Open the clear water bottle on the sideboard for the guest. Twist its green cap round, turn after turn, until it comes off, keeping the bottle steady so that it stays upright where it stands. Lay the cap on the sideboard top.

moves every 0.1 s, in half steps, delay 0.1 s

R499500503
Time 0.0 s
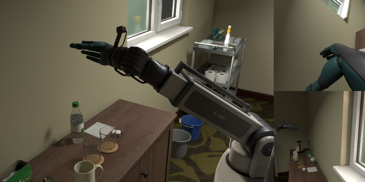C524 R455561477401492512510521597093t515490622i521603619m504605623r487605619l472601598e522576446

Rt507504501i500503499m500501500
Rt534523501i501509496m500510498r500504498
R499500506t556553489i503523487m500522492r498514493l497504497
Rt552578469i505529479m500531485r497523486l494509493
Rt516587455i504526478m501530482r496529478l491515487
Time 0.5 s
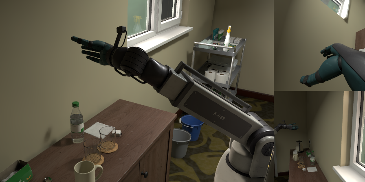C524 R455561477401491512510520597082t561523619i523619611m504620618r486614615l470604597e522576446

Rt488565462m501520486r497520483l491515485
Rt477536480i501504496m500511490l495506494
Ri500497503m500504496r499505494l498502497
Rt494503499i499484513m500493505r500499500
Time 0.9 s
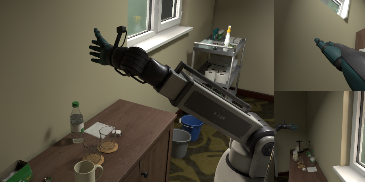C524 R455561477401491512510520597029t564599577i526639594m505646602r483638597l461618584e522576446

Rt501498502i498467516m500473515r501485511l501493506
Rt501497503i498458511m500457516r502467516l503478512
Rt504495503i498469504m500460509r503456513l505466512
Rt505495502m500475502r502464505l505469506
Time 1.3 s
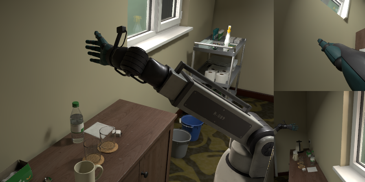C524 R455561477401491512510520597000t559600577i525607611m504622615r484624606l462610591e522576446

Ri499493499
Rt503498501i500496499m500493498r501491499
Rl501496499
hold
